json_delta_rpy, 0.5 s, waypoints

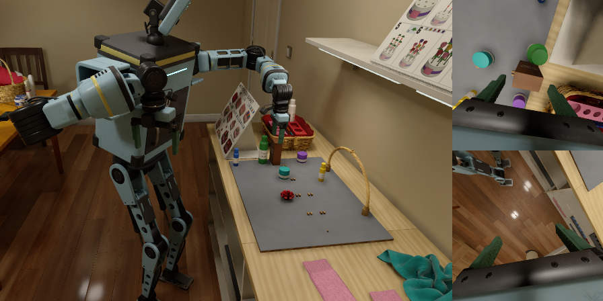R 297 -364 1140, 0 0 -100, 99 17 0, 110. L 467 286 962, 0 0 -100, -59 81 0, 86. Base. Camera 866 -1081 1576, -39 81 -44, 90 44 3

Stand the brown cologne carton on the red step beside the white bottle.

{"right": {"position": {"x": 0.0, "y": 0.0, "z": 0.1}}, "left": {"position": {"x": -0.2, "y": 0.1, "z": -38.7}, "grip": 0.62}, "base": {"forward": 0.1, "left": -0.1, "turn_left": 0.0}}
